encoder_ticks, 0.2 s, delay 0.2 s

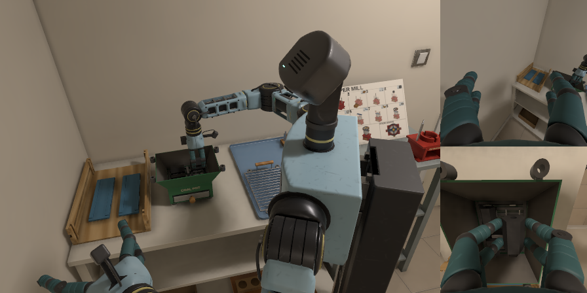R joints 79 58 -83 94 -96 88 96, 502 -296 177, 0 0 -100, -50 87 0, 33, tips 19 -24 131, 19 24 131, -19 24 131, -19 -24 131. L joints -1 42 69 132 -80 89 -97, 368 394 489, 88 -43 -21, -43 -90 7, 112, tips 19 66 131, 19 -66 131, -19 -66 131, -19 66 131. Torso joints 799. Base. Camera 52 622 897, 30 -79 -54, -95 -32 -6
2952,2704,1102,3119,957,3055,3144,33,19,-24,131,19,24,131,-19,24,131,-19,-24,131,2039,2522,2828,3547,1136,3060,940,112,19,66,131,19,-66,131,-19,-66,131,-19,66,131,799,0,0,2048

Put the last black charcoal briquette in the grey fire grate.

2897,2688,1081,3092,923,2986,3138,18,19,-20,130,19,16,129,-19,17,129,-19,-16,129,2039,2522,2827,3547,1136,3060,939,112,19,66,131,19,-66,131,-19,-66,131,-19,66,131,799,0,0,2048
